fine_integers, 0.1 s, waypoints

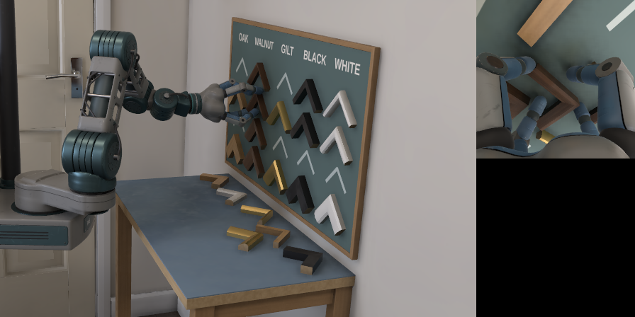R 604 255 286, 96 29 1, 20 -68 71, 87, tips 0 -51 157, 34 0 155, 0 55 158, -33 0 154. Base. Camera 406 -1628 641, 9 96 -27, 100 -7 5
60381,25522,28641,17129,10287,19532,8714,0,-5119,15705,3390,0,15450,0,5495,15808,-3348,0,15441,0,0,0

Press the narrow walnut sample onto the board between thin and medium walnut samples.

58237,23677,27641,17094,10394,19494,10900,0,-6316,15708,5625,0,15653,0,6487,15696,-5583,0,15644,15,5,-1
